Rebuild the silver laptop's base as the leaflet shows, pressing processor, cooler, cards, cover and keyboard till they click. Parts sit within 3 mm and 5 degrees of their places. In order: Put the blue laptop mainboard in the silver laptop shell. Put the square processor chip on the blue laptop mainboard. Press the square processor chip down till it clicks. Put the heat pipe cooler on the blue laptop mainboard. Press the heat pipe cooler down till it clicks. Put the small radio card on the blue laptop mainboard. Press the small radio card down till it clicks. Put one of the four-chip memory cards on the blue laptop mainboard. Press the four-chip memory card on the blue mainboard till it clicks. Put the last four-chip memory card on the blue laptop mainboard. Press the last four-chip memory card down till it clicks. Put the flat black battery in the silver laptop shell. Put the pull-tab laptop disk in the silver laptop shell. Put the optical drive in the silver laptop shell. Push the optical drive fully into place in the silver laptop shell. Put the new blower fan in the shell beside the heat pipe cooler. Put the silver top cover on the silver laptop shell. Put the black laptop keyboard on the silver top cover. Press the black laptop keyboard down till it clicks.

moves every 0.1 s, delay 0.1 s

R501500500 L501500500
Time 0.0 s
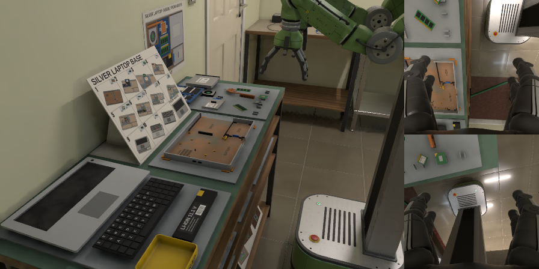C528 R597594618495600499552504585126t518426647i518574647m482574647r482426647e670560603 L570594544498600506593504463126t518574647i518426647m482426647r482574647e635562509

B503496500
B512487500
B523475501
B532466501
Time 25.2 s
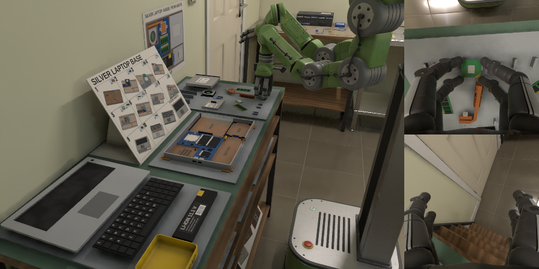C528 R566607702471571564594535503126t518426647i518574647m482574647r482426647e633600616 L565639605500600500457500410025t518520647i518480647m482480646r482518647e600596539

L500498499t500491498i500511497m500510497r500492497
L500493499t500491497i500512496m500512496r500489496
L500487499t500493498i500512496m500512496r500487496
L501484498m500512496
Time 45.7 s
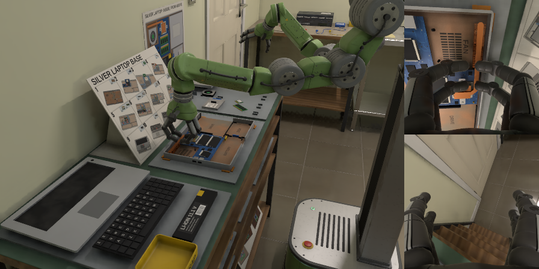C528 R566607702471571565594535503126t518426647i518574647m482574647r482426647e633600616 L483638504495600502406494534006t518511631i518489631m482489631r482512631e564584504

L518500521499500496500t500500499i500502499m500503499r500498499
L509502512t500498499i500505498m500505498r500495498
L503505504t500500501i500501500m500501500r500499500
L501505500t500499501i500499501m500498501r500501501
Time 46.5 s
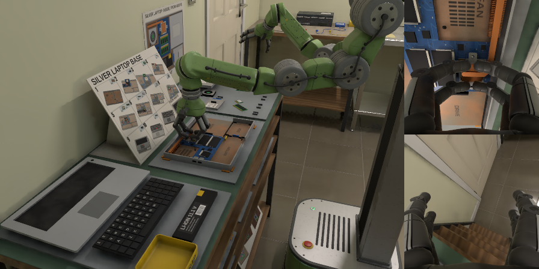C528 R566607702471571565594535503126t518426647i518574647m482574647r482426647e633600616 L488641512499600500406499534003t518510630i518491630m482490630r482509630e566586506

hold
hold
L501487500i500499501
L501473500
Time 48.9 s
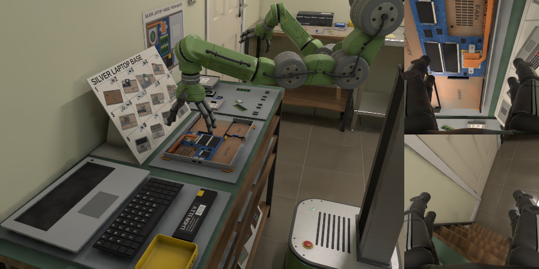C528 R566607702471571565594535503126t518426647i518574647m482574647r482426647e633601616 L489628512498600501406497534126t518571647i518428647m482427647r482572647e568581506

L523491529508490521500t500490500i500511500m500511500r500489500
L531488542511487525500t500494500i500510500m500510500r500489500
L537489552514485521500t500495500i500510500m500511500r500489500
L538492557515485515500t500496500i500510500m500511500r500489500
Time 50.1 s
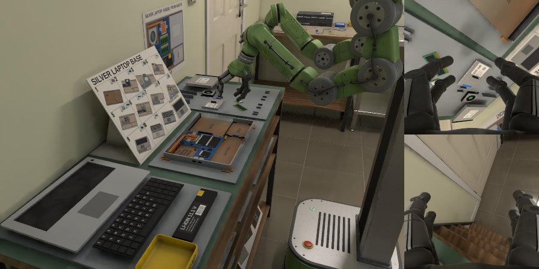C528 R567607702471571565594535503126t518426647i518574647m482574647r482426647e633601616 L528626576472596506407475472060t518541647i518466647m482467647r482531647e595595527

L523514541480489476500t500488500i500513500m500512500r500489500
L517513531480492479500t500488500i500506500m500506500r500494500
L512510520484494484500t500487500i500506500m500505500r500496500
L508507511488496488500t500498499i500505499m500505499r500496499
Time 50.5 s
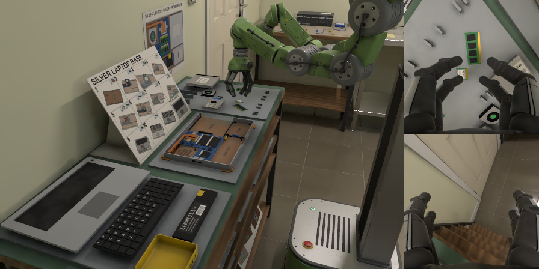C528 R566607703471571564594535503126t518426647i518574647m482574647r482426647e633601616 L537632592505597476408495461034t518528647i518478647m482479647r482520647e582578549

L504503503t500496498i500510497m500510497r500491497
L502501499499500498500t500496500i500501500m500500499r500499500
L501500498t500495500i500503499m500503499r500497499
Lt500494499i500506498m500505498r500495498
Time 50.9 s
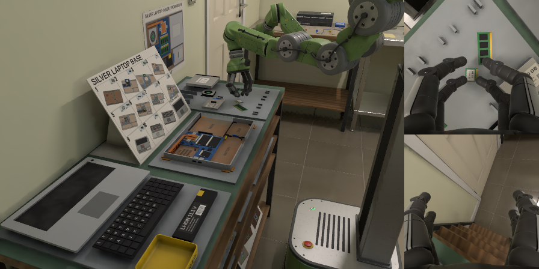C528 R566607702471571564594535503126t518426647i518574647m482574647r482426647e633601616 L539634594514594468409499459021t518522646i518484646m482484645r482515646e579574553

Lt500499500i500497500m500497501r500503501
hold
Lt500501501
Li500497501
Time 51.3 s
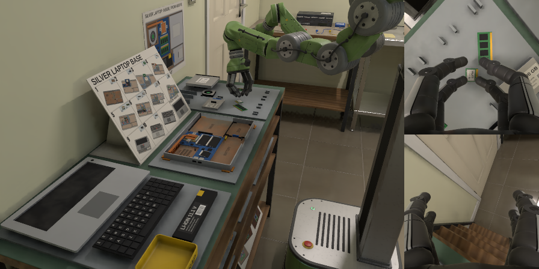C528 R567607703471571564594535503126t518426647i518574647m482574647r482426647e633601616 L539634594513594469409499459021t518519646i518483646m482483646r482517646e579574553

hold
Lr500501500
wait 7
L501506497
L501513497500501500500
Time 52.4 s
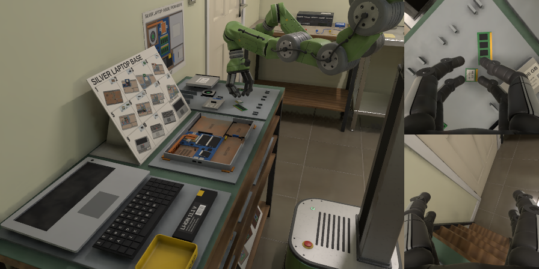C528 R567607702471571564594535503126t518426647i518574647m482574647r482426647e633601616 L539634594513594469409499459023t518519646i518481646m482481646r482519647e580575553

L501515497
L501511498
L500506498
hold
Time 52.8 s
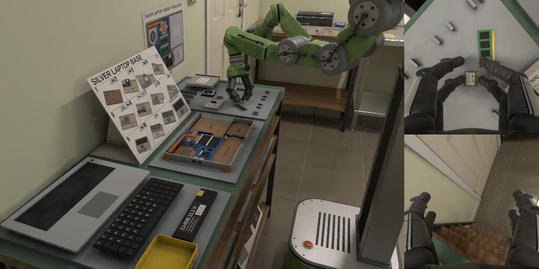C528 R566607702471571564594535503126t518426647i518574647m482574647r482426647e633601616 L539639593513594468408499460023t518519646i518481647m482481646r482519647e580578553

Lt500495500i500505500m500504500r500495500
hold
L501501499500500499500i500505500
Lt500495500i500505500m500505500r500494500
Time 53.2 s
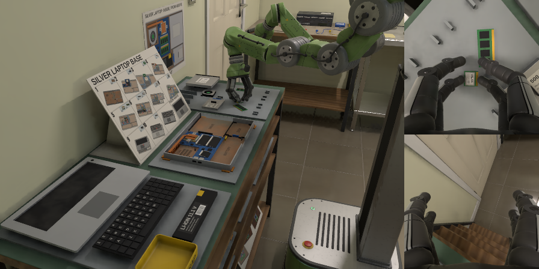C528 R567607702471571564593535503126t518426647i518574647m482574647r482426647e633601616 L539639593513594469408499460015t518515646i518485647m482481647r482516647e579578553

Li500505500m500505500r500494500
Lt500495500i500505500m500506500
Lt500495500i500505500m500507499r500493499
Lt500495500i500505500m500507499r500492499
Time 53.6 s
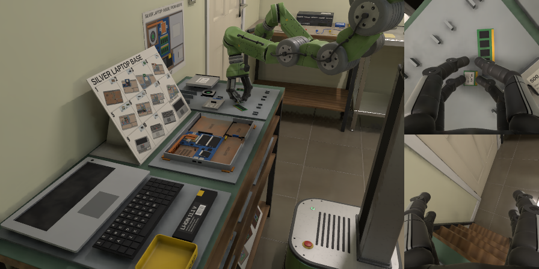C528 R567607702471571564593535503126t518426647i518574647m482574647r482426647e633601616 L539639593513594469408500460004t518510646i518490647m482483648r482515648e579578553

Lt500495500i500505500m500508499r500492499
Li500504500m500504499r500492499
Lt500498499i500505498m500507497r500492497
Lt500494496i500510494m500513494r500487493
L502502498t500490494i500516491m500520491r500481490
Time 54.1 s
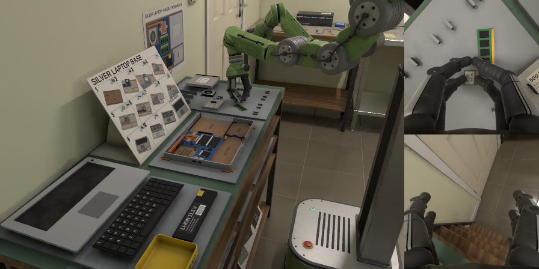C528 R567607702471571564593535503126t518426647i518574647m482574647r482426647e633601616 L539639593513594469408500460000t518506647i518494647m482484648r482513648e579578553

L502498498r500480490
L502492498t500490495r500480491
L501485498
L501485498
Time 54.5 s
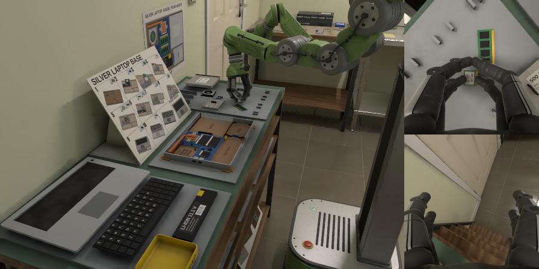C528 R566607703471571564594535503126t518426647i518574647m482574647r482426647e633601616 L539637593514594469408500460000t518506646i518495646m482484647r482513648e579576553

hold
hold
hold
hold
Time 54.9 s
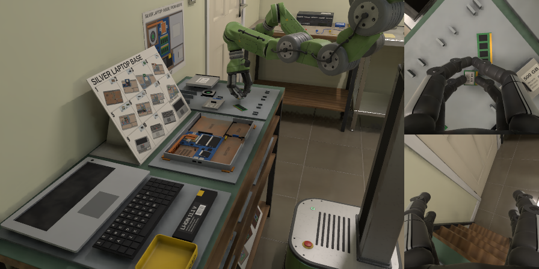C528 R567607702471571564593535503126t518426647i518574647m482574647r482426647e633601616 L539634593514594469408500460000t518506646i518495646m482484647r482513648e579575553

L496495487500503500500
L491490473500506500500
L486488457500509500500
L483488446500511500500
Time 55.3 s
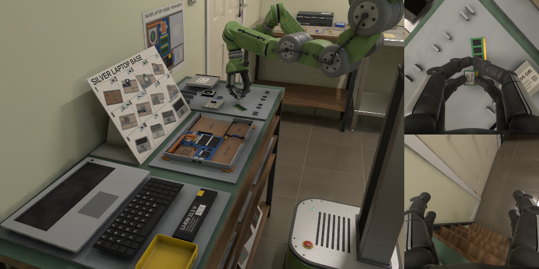C528 R566607703471571564594535503126t518426647i518574647m482574647r482426647e633601616 L536632586512594468406500465000t518506646i518495646m482484647r482513648e581573546

L480490440500513500500
L479491438499513500500
L478493437499513500500
L478495437499513500500
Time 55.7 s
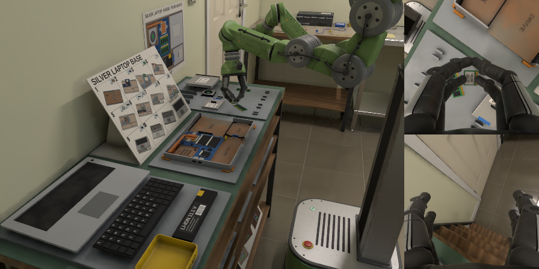C528 R567607702471571564594535503126t518426647i518574647m482574647r482426647e633601616 L528628562506594467401500483000t518506646i518495646m482484647r482513648e584573531

L478497437499513500500e505509472
Re500498500 L479498437499513500500e504514474
Re500496499 L479499436499512500500e503516475
Re500496499 L478499436499512501500e502513477
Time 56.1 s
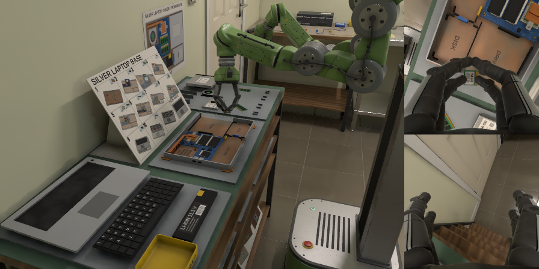C528 R566607702471571564593535503126t518426647i518574647m482574647r482426647e633600616 L518627536500594467400500501000t518506646i518495646m482484647r482513648e586578519

L478502436499512501500
L478502437499512500500
L479505438499512500500
L479507438499512501500
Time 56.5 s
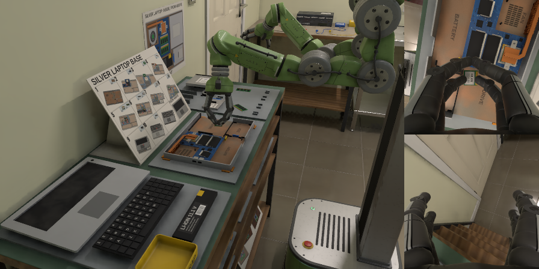C528 R567607702471571564593535503126t518426647i518574647m482574647r482426647e633600616 L509628509494594467402500518000t518506646i518495646m482484647r482513648e586582510

L480509441499510501500
L482509446499509501500
L486508458500507501500
L491506472500505501500
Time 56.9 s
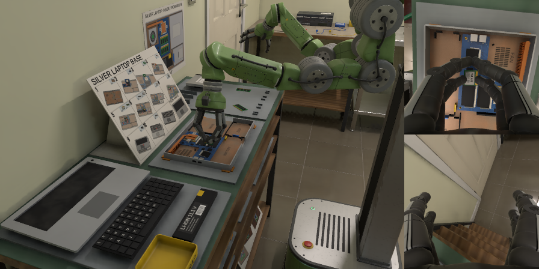C528 R566607702471571564594535503126t518426647i518574647m482574647r482426647e633600616 L501631486490594468405501532000t518506646i518495646m482484647r482513648e583584503

L496503486
L500501495
hold
hold
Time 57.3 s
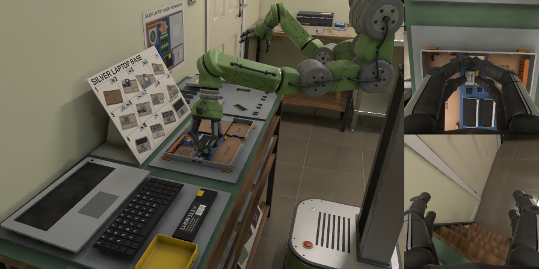C528 R566607702471571565594535503126t518426647i518574647m482574647r482426647e633600616 L499633481488594468406500535000t518506646i518495646m482484647r482513648e583585502

hold
hold
L500502500
L500505500500501500500
L501505500
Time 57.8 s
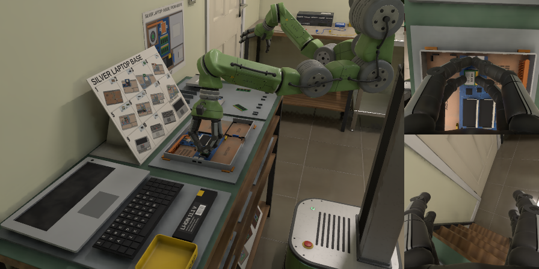C528 R566607702471571565594535503126t518426647i518574647m482574647r482426647e633600616 L498634481488594468406500535000t518506646i518495646m482484647r482513648e582586502

L501504500
L501502500
Le500508500
hold
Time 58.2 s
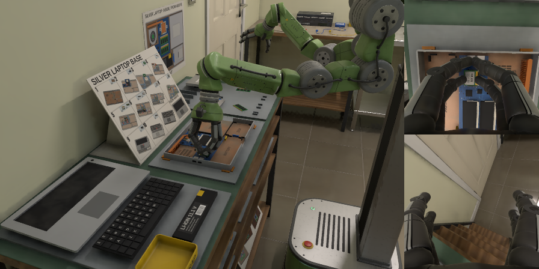C528 R566607702471571565594535503126t518426647i518574647m482574647r482426647e633600616 L499635481488594468407500536000t518506646i518495646m482484647r482513648e583587502

hold
hold
Lt500496497i500508495m500515494r500486493
Lt500506500i500496499m500504497r500497497
Lt500513501i500487501m500497499r500505499
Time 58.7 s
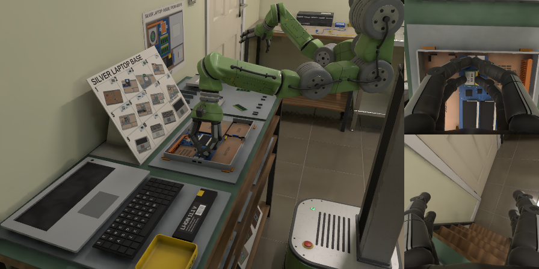C528 R566607702471571565594535503126t518426647i518574647m482574647r482426647e633600616 L499635481488594468407500536000t518507645i518494645m482484647r482514647e583587502

Lt500512501i500486501m500496499r500506499
Lm500495500r500507500
Lm500497500r500504500
Lt500501500r500501500
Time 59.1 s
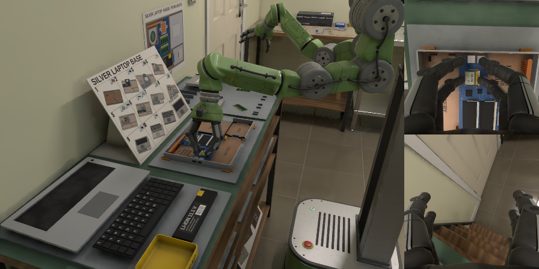C528 R566607702471571565594535503126t518426647i518574647m482574647r482426647e633600616 L499635481488594468407500536022t518519646i518481646m482480646r482520646e583587502

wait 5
L502499500
hold
hold
hold
L500496500
L501494500t500498500i500502500m500502500r500498500
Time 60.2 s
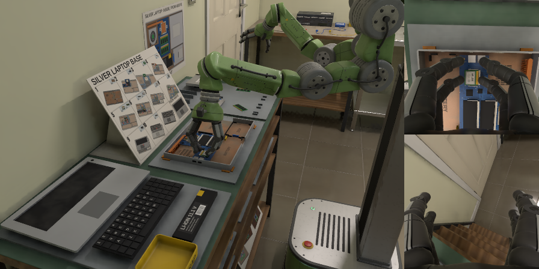C528 R566607702471571565594535503126t518426647i518574647m482574647r482426647e633600616 L499635481488594468407500536023t518519646i518480646m482480646r482520646e583587502

L501494500t500495500i500504500m500504500r500496500
L501497499500500501500
L501499499t500496500i500504500m500504500r500496500
Lt500496500i500504500m500504500r500496500
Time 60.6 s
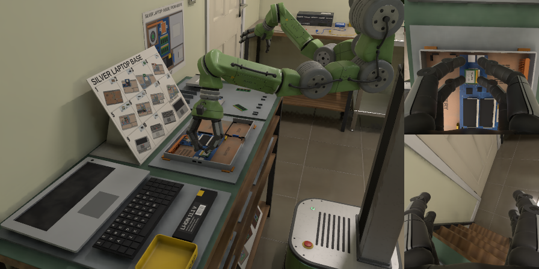C528 R566607702471571565594535503126t518426647i518574647m482574647r482426647e633600616 L499633481487594468407499536015t518515646i518484646m482483646r482516646e583587502

Lt500496500i500504500m500504500r500496500
Li500504500m500504500r500496500
L501502500t500499500i500501500m500501500r500499500
L501506500t500496498i500505498m500505498r500495498
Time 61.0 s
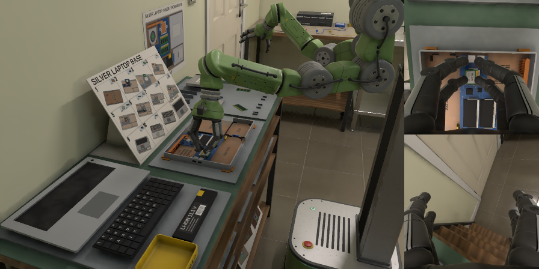C528 R566607702471571565594535503126t518426647i518574647m482574647r482426647e633600616 L499634481487594468407499536007t518511646i518488646m482488646r482512646e583587502

L501508500t500499500i500501500m500501500r500499500
L501507500t500498499i500503499m500503499r500497499
L501504499t500496498i500507497m500508497r500492497
L501504499t500491496i500514494m500514494r500487494
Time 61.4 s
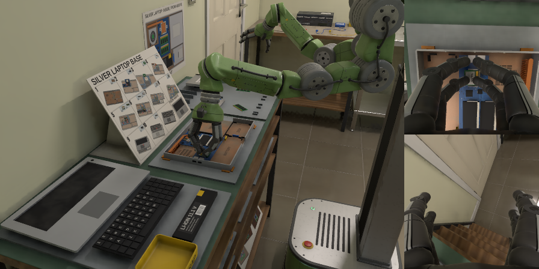C528 R567607702471571565593535503126t518426647i518574647m482574647r482426647e633600616 L499636481487594468407499536003t518509646i518490645m482490645r482510645e583588502

Lt500491496r500487494
Lt500493497
L501500501r500491496
L500492504502499503500t500499499i500504498m500504498r500496498
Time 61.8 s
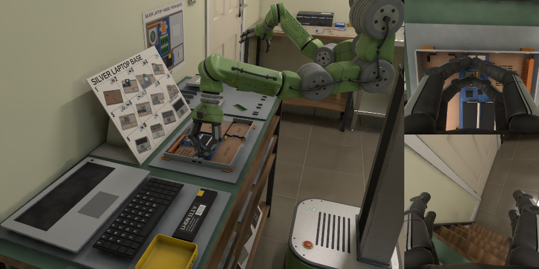C528 R566607702471571564594535503126t518426647i518574647m482574647r482426647e633600616 L499636481487594469407499536000t518506644i518494644m482494644r482505643e583588502

L498483511505498509500t500508501i500493501m500494501r500507501
L495481526510495517500t500514502i500486503m500487503r500514503
L496484542516493523500i500486503m500487503r500514503
L501488554520491522500m500490502
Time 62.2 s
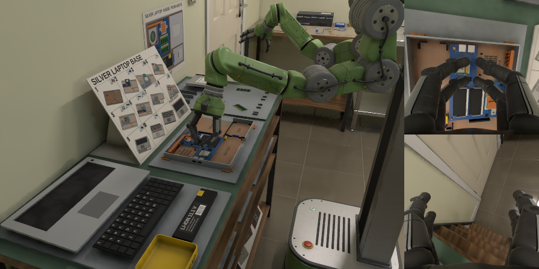C528 R566607702471571565594535503126t518426647i518574647m482574647r482426647e633600616 L496630492468593480407474528018t518518646i518484646m482484646r482516646e591592503

L506491561522490518500
L510494564522490513500
L514496564521489509500
L518498563519489504500
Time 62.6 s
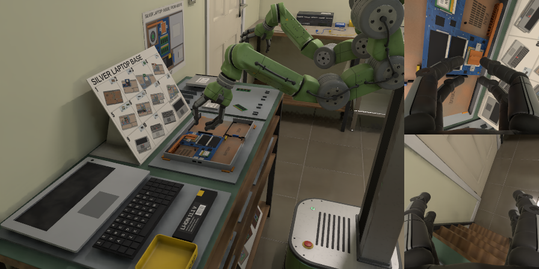C528 R566607702471571565594535503126t518426647i518574647m482574647r482426647e633600616 L499627519451587501413451502024t518520646i518480647m482480646r482520647e601599506

L521499563517490500500
L524500562515490496500
L526502561514490494500
L529504560511489490500
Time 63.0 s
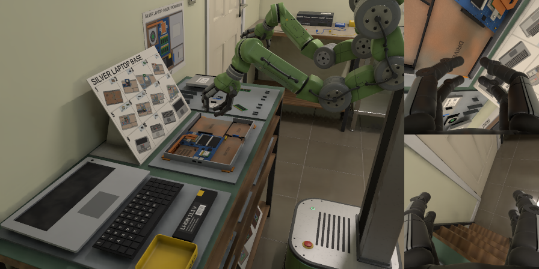C528 R566607702471571565594535503126t518426647i518574647m482574647r482426647e633600616 L509627545452587512413456478024t518520646i518480647m482480646r482520647e604601509

L531505558509489487500
L534507556506489484500
L537509553502489480500
L538511546497490477500
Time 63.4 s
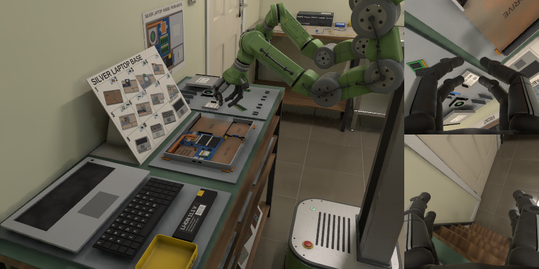C528 R566607702471571565594535503126t518426647i518574647m482574647r482426647e633600616 L523630569470595513411478460024t518520646i518480647m482480646r482520647e600598518

L537512538493491476500
L530510525492493480500
L521506514493496486500
L511502505496498492500
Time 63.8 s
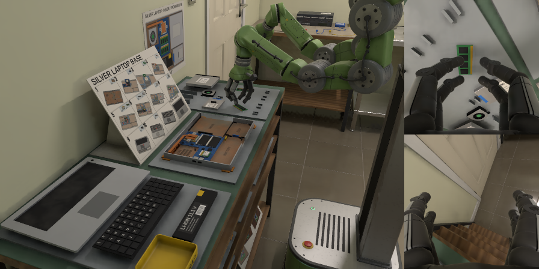C528 R566607703471571564594535503126t518426647i518574647m482574647r482426647e633600616 L536635581497600500412497452024t518520646i518480647m482480646r482520647e593591529

hold
hold
hold
hold
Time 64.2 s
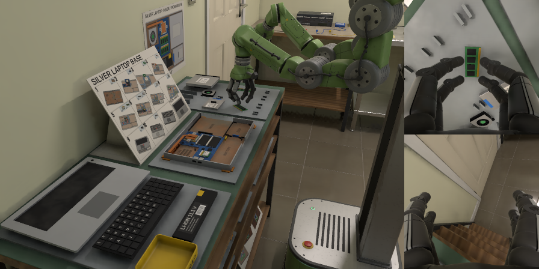C528 R567607702471571564594535503126t518426647i518574647m482574647r482426647e633600616 L537635581500600499413499451024t518520646i518480647m482480646r482520647e592590530

hold
L500500498
L499500498
hold
L500500499
L501500499
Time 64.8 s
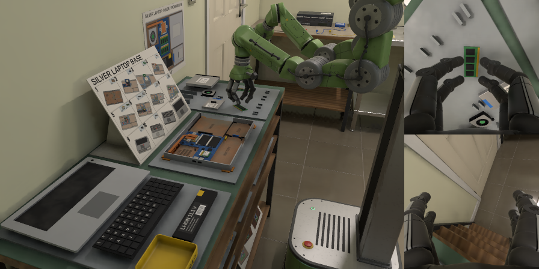C528 R567607702471571564594535503126t518426647i518574647m482574647r482426647e633600616 L537635581500600499413499451024t518520646i518480647m482480646r482520647e592590530

hold
L501503499
L502510498501500500500
L502514498
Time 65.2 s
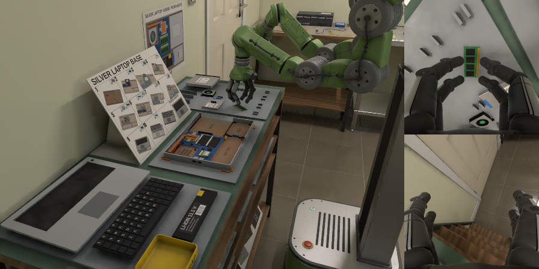C528 R567607702471571564594535503126t518426647i518574647m482574647r482426647e633600616 L537636581500600499413499452024t518520646i518480647m482480646r482520647e592591529

L501513498
L500508499
hold
hold
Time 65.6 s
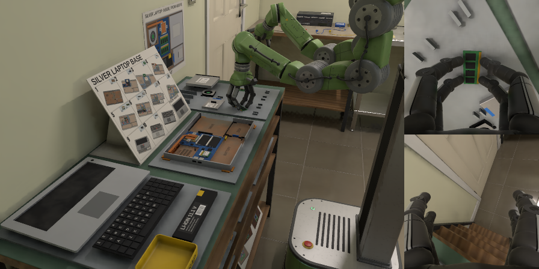C528 R567607702471571564594535503126t518426647i518574647m482574647r482426647e633600616 L537641581500600500413500451024t518520646i518480647m482480646r482520647e592593529

Lt500498500i500503500m500502500r500497500
Lt500496500i500505500m500505500r500495500
hold
Lt500501500i500501500m500502500r500499500
Lt500497499i500506498m500505498r500494498
L501498499t500495498i500509497m500508497r500491497
L501493499t500494498i500509497
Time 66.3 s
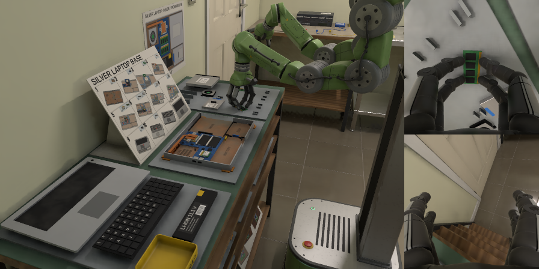C528 R567607702471571564594535503126t518426647i518574647m482574647r482426647e633600616 L537640581500600500413500451017t518516646i518484646m482484646r482517646e592593529

L501488499t500495498i500508497m500508497r500491497
L500485499t500496499i500509497m500509497r500489496
L500489499t500496499i500509496m500510496r500487495
L501495499i500510496m500511496r500486494
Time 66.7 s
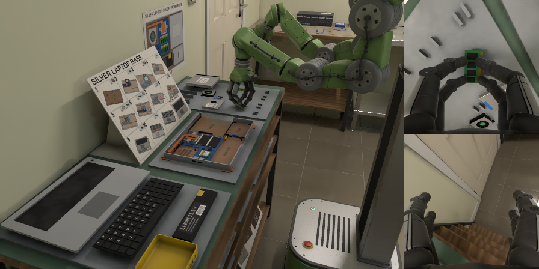C528 R567607702471571564594535503126t518426647i518574647m482574647r482426647e633600616 L537636581500600500413500451009t518511644i518487645m482486645r482518647e592591529

Lt500498499r500485494
hold
hold
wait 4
L494494487500505500500
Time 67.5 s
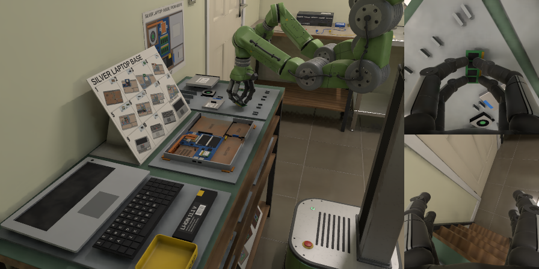C528 R567607702471571564594535503126t518426647i518574647m482574647r482426647e633600616 L537636581500600500413500451005t518509643i518488645m482487645r482519647e592591529

Re499501500 L487488472500511500500e498488488
L479485456501516500500
L474486446500519500500
L471489440500520500500
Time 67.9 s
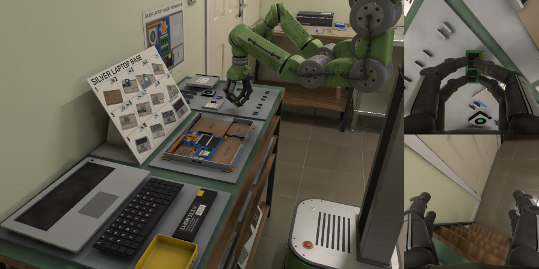C528 R566607703471571564593535503126t518426647i518574647m482574647r482426647e633600616 L531631568500600501405500467005t518509643i518488645m482487645r482519647e591586522

L470492438499520500500
L470496437499521500500
L469499437499521500500
L469501437499520500500
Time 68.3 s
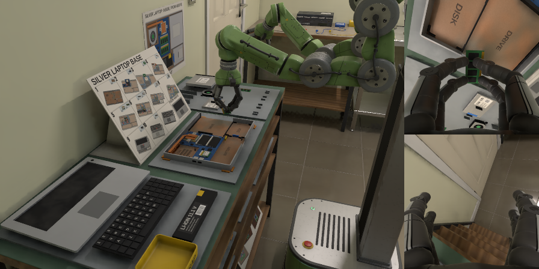C528 R566607702471571564593535503126t518426647i518574647m482574647r482426647e633600616 L518628542500600501400501497005t518509643i518488645m482487645r482519647e587582514

L470504438499519500500
L471509441499518501500
L474511446500516501500
L480511458500511501500
